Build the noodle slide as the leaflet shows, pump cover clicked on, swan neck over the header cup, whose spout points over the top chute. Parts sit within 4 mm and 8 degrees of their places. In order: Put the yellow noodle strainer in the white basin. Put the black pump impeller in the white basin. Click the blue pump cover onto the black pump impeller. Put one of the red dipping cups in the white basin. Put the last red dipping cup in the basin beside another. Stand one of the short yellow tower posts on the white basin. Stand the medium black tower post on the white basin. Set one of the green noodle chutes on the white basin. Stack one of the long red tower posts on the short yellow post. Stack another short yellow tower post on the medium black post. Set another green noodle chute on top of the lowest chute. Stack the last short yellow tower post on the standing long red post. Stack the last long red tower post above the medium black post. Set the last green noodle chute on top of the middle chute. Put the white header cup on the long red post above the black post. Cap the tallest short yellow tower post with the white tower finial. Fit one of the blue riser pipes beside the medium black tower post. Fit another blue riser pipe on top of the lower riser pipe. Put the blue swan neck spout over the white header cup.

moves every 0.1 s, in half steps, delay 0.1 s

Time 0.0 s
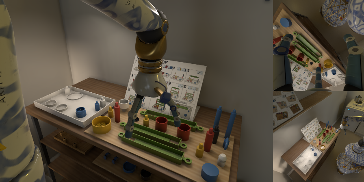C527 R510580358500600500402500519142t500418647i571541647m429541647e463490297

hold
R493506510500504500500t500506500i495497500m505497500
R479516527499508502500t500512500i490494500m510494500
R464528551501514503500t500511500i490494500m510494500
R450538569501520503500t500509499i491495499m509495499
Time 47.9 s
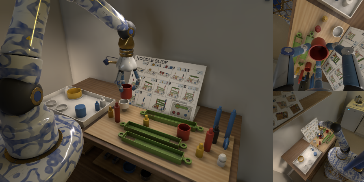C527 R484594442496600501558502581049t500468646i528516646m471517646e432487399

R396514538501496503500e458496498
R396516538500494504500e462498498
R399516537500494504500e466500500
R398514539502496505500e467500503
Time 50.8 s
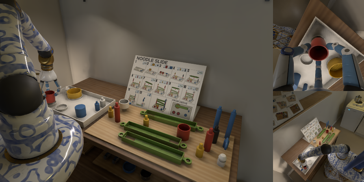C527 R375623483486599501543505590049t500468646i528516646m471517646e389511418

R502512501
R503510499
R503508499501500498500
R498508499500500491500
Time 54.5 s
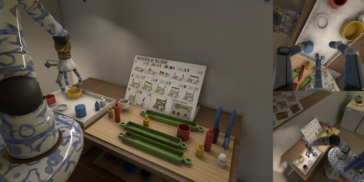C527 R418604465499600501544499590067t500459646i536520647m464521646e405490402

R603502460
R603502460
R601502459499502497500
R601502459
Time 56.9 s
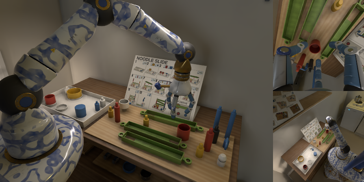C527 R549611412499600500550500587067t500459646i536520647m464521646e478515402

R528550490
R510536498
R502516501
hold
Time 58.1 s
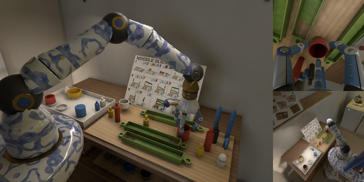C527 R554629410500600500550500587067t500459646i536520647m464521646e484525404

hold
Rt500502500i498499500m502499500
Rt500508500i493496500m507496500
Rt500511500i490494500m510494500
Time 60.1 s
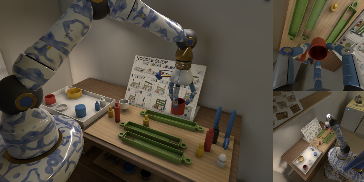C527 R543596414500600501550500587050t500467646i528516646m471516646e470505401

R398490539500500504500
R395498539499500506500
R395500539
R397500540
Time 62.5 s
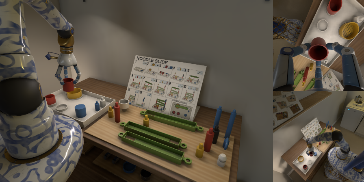C527 R411596466488599500550506586050t500467646i528516646m471516646e409488398

R434556526t500515495m518489493
R451570519
R471578512
R487578507
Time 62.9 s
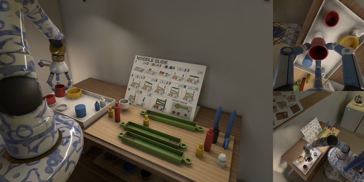C527 R397609471486599499550508586050t500467646i528516646m471516646e402495407

R497568501
R502550501
R503526499
R503508499502500501500
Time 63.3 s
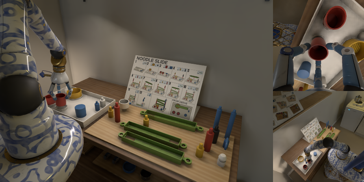C527 R396622472486599500550507586050t500467646i528516646m471516646e400502415

hold
hold
R498504499
R496508498
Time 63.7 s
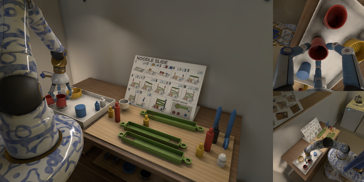C527 R396623472486599500550507586050t500467646i528516646m471516646e401502415

R497510496
R499510497
R503510499
R504510500
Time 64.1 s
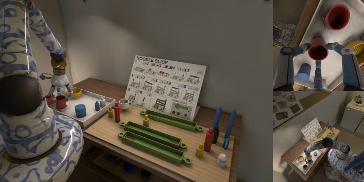C527 R396625471486599500550507586050t500467646i528516646m471516646e401503416

R497508501501500494500
R493508501501500485500
R489508499500500482500
R491510500499500484500
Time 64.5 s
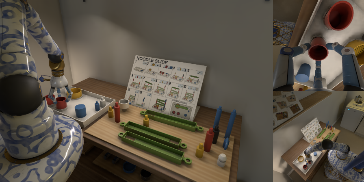C527 R395627471492600501550503586050t500467646i528516646m471516646e397504416

R496512500
R498510499e484510501
R501506498e490506502
Re497502501
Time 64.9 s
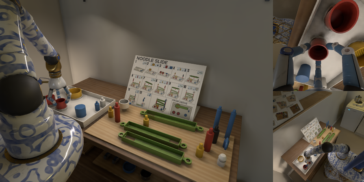C527 R394629471498600500550501586050t500467646i528516646m471516646e391507416

R500502500
hold
Rt500512496i486492495m514492495
R500500500t500504499i495497499m505497499
Rt500499500i501500500m499500500
Rt500499500i501501500m499501500
R500500500t500498500i501501500m499501500
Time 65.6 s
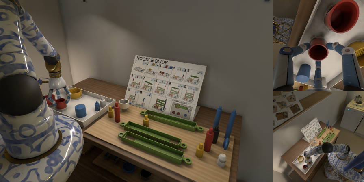C527 R394629471498600500550501586053t500465646i530517646m469517646e391507416

Rt500498500i502501500m499501500
Rt500494500i506503500m495503500
Rt500495500
Ri504503500
R500496500
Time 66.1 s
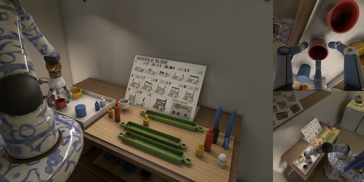C527 R394629471498600500550501586064t500459646i535519646m465520646e391507416

R501478498
R504460497m500501501
R521452486
R541454474501502498500t500502500i498499500m502499500
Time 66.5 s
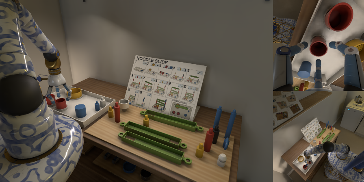C527 R395624471498600501550501586066t500459646i536521646m464521646e392504413

R566468460t500507500i493496500m507496500
R584482447501502498500t500511500i490494500m510494500
R594492441502502496500t500511500i491494500m510494500
R594498441502504496500t500503500i495497499m505497499
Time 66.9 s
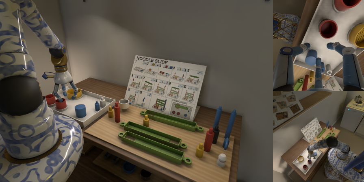C527 R410618461499600502552499586049t500468646i528516646m472516647e399496407

R594500441t500500501i499500500m501499500
R594500441501504498500t500501500i498499500m503499500
R594500441502504496500t500509498i490494497m510494497
R592500442t500501500i499500500m501499500
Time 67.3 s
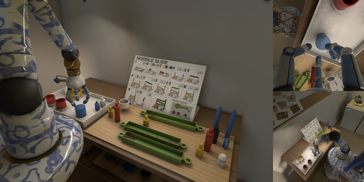C527 R431618449500600504554497584041t500471646i524514646m476514646e410490402

R594500443502502496500t500506498i493496497m507496497
R594500441502504496500t500498501i504502502m496503502e544490485
R593500441t500498501e543492487
R593502441501502498500m495503502
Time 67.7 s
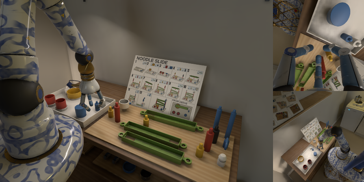C527 R453618434502600506556494583035t500474646i522513646m478513646e424486398

R594502441502504496500
R594500441502504496500
R594500443502504496500
R594500443
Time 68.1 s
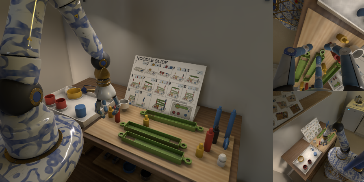C527 R474618421503600508558492581039t500473647i524514647m476514647e437485394

R594502443502502496500
R594502441502504496500
R593500441502504496500
R592500442
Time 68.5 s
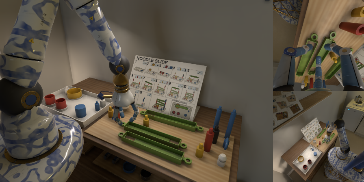C527 R491618410505599509559490580039t500473647i524514647m476514647e446486391

R594500443502502496500e550516490
R594500443502504496500
R594500443502504496500
R593500441502504496500
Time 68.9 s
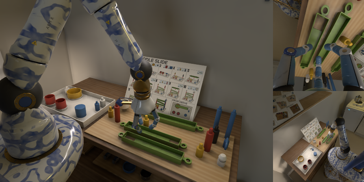C527 R514618396506599511561488579039t500473647i524514647m476514647e461491387

R594500441502504496500
R594500443502504496500
R594500443502502496500
R594500443503502495500
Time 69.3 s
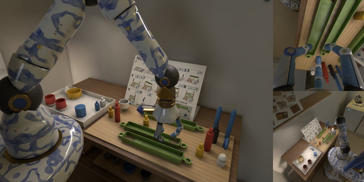C527 R532618385508599512562486577039t500473647i524514647m476514647e470496383

R593502452503504495500
R595502467
R592502492502502496500
R585504515502502496500e539552512
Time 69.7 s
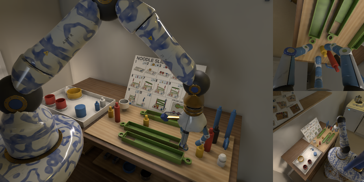C527 R552619376509599513563484576039t500473647i524514647m476514647e482504379

R561504530
R537504538
R516500525
R506500510
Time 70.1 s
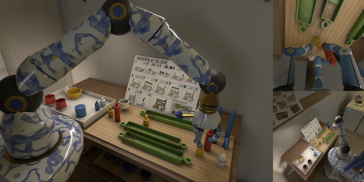C527 R564620382510599513563483575039t500473647i524514647m476514647e489514381

hold
R499500502
R499502502
R497518501
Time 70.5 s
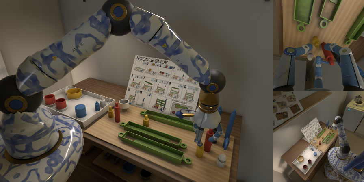C527 R564620382511598513563483575039t500473647i524514647m476514647e489514382

R498536499500502500500
R498546499
R498548499
R498540499
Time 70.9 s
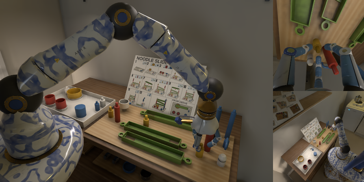C527 R563629382511599513564483575039t500473647i524514647m476514647e492519382

R500528500
R500516500
hold
hold
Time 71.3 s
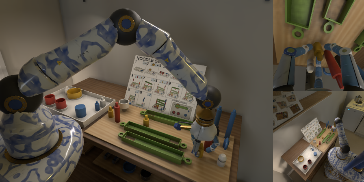C527 R564633382511598513564483575039t500473647i524514647m476514647e493521382

Rt500503500i497499500m503498500
Rt500508500i492496500m507495500
Rt500512500i489494500m511494500
Rt500504499i495497498m506497498
Rt500508496i488493494m512493494
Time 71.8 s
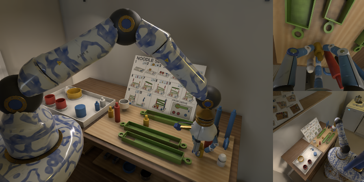C527 R564633382511598513564483575025t500480647i518511647m482510647e493521382

Rt500514492i481489488m519489488
Rt500516492i480489488
Rt500515493
Ri481490489
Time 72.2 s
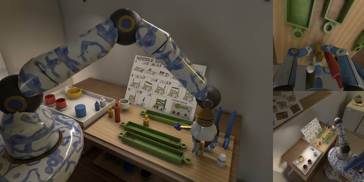C527 R564633382511598513564483575022t500481646i516509646m483509646e493521382

hold
Rm519489489
R500496500
R500478500
R500458500
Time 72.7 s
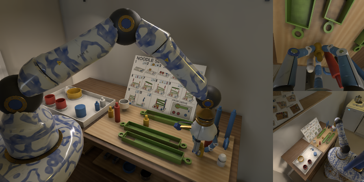C527 R564631382511598513564483575022t500481646i516510646m483509646e492520382

R500436500
R497420501
R489406508
R477398517500498500500
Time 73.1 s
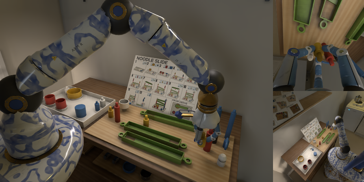C527 R563617382511598513564482575022t500481646i516510646m483509646e488513381

R456408531e441440518
R437430546499498502500
R421458560
R411480566499496502500
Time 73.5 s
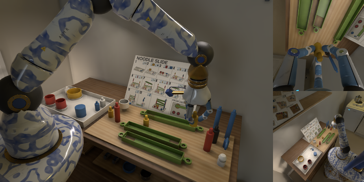C527 R553600390512598513563482575022t500481646i516510646m483509646e476501384

R408494567
R408500567498498504500
R406504566498498504500
R405504567499496502500
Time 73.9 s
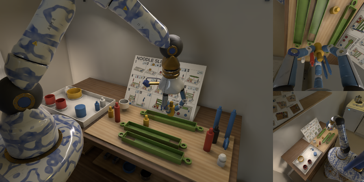C527 R533599405511599513562483577022t500481646i516510646m483509646e461492387

R408502567499496502500i482489490m519490489
R408502567
R408504567499498502500
R408502567499496502500
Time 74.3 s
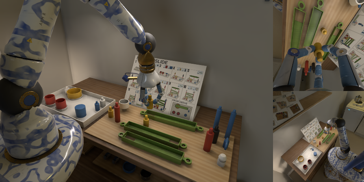C527 R513599419511599513561483578022t500481646i516509646m483509646e449486389

R409502565
R409502565499498502500e452496513
R408502567499496502500
R407502568
